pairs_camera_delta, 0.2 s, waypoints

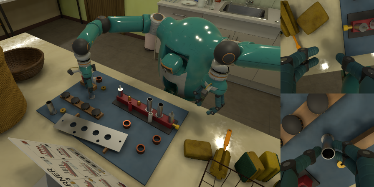R -265 -30 921, -3 74 67, -39 -63 67, 19, tips 0 -19 145, 12 17 147, -12 17 147. L 254 51 686, -3 74 67, -69 -50 53, 32, tips 0 25 145, 12 -24 147, -12 -24 147. Base. Camera 683, 2 -74 -67

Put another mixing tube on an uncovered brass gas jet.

R: position x=+0 y=-2 z=-2 rotation rx=+0.2 ry=+0.2 rz=-0.3 grip=-17 thumb thumb_x=+0 thumb_y=+11 thumb_z=-5 index index_x=+0 index_y=-7 index_z=-3 middle middle_x=+0 middle_y=-8 middle_z=-3 | L: position x=+0 y=+0 z=-1 grip=+1 thumb thumb_x=+0 thumb_y=+0 thumb_z=+0 index index_x=+0 index_y=+0 index_z=+0 middle middle_x=+0 middle_y=+0 middle_z=+0 | base forward=-1 left=+0 turn_left=+0.0
